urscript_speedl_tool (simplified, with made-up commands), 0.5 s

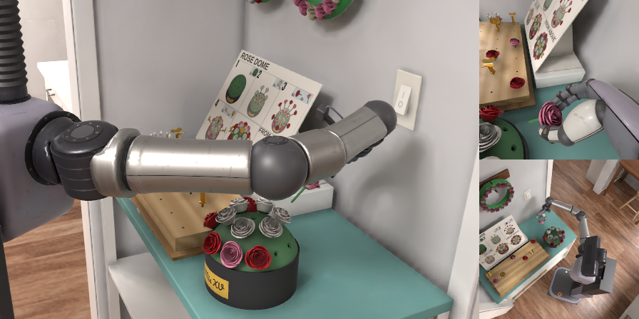R 165 470 1030, -59 80 -5, 25 24 94, 35, tips 13 14 104, 20 62 105, 5 63 106, -8 36 47. Base. Camera 1503, 1 39 92, 100 -3 0

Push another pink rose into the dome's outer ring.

speedl(in_tool([-0.102, -0.087, 0.057, 0.25, 0.42, 0.40]), a=5)
rq_move(189)
set_thumb([0.000, 0.000, 0.000])
set_index([0.000, 0.000, 0.000])
set_middle([0.000, 0.000, 0.000])
set_ring([0.000, 0.000, 0.000])
set_base([0.000, 0.000, 0.000])
